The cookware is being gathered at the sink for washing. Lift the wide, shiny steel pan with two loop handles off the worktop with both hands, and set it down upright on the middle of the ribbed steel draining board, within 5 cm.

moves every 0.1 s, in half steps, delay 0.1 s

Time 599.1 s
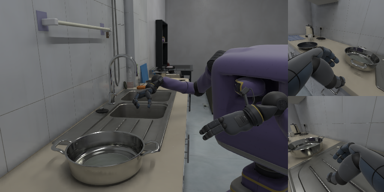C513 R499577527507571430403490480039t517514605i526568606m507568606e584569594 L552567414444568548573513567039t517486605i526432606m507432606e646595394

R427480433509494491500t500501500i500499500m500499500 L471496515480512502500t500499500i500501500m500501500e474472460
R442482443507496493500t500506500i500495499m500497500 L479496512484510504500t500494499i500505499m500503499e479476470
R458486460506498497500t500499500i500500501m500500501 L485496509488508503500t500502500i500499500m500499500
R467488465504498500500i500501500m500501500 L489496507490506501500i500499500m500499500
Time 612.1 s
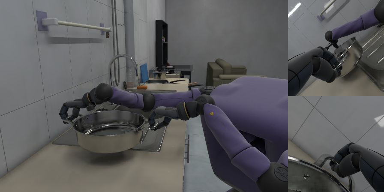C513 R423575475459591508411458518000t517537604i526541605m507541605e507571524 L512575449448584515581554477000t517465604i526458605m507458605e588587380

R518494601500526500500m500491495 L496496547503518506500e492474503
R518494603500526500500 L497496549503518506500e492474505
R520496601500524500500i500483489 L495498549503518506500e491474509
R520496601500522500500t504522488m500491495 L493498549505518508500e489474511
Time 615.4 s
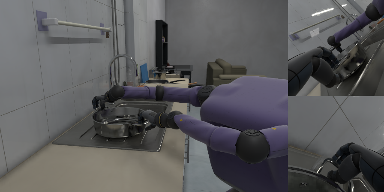C513 R438589556470591530436458564031t517517605i526563607m507563607e527571574 L503588489454576546554565446028t517481605i526438606m507438606e579571396

R534422481t500501500 L536428460
R544412478t500495500i500506500m500506500 L542418452t500505500i500495500m500495500e523432446
R552412479t500483500i500518500m500518500 L545418447t500517500i500483500m500483500
R552420481t500474499i500528500m500526500 L543426450t500524500i500472500m500476500
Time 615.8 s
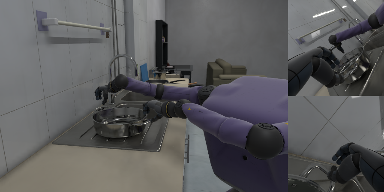C513 R444573552470591530436458564033t517516606i526564607m507564607e526569573 L510573481454576546554565446031t517483606i526436607m507436607e583561386

R541442484t500478499m500523500 L532446461t500521500m500479500
R529462489t500486498 L522464476t500516498m500485500
R516480496 L511482489
Lm500497500
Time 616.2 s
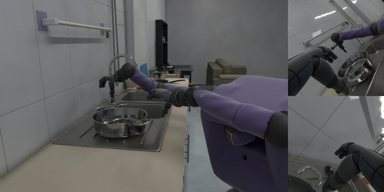C513 R453560549470591530436458564083t517491605i526590607m507590607e525567572 L516562472454576546554565446081t517507605i526411607m507411607e589551377

L504498500
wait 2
R504496500
R504496498
hold
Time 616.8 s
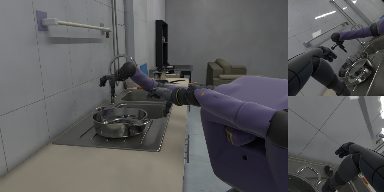C513 R454560549470591530436458564083t517489604i526592607m507592607e525567572 L517561472454576546554564446083t517511604i526408607m507408607e589551376

R504496498
hold
hold
hold
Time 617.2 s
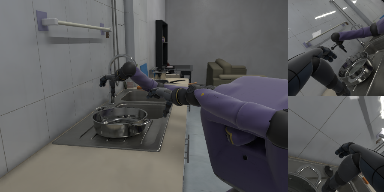C513 R454560549470591530436458564083t517489604i526592607m507592607e525567571 L517561472454576546554564446083t517511604i526408607m507408607e589551376

hold
hold
hold
hold
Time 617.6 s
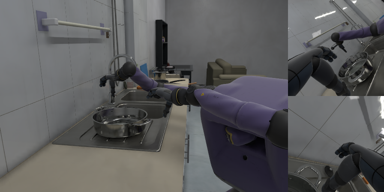C513 R454560548470591530436458564083t517489604i526592607m507592607e525567571 L517561472454576546554564446083t517511604i526408607m507408607e589551376

done
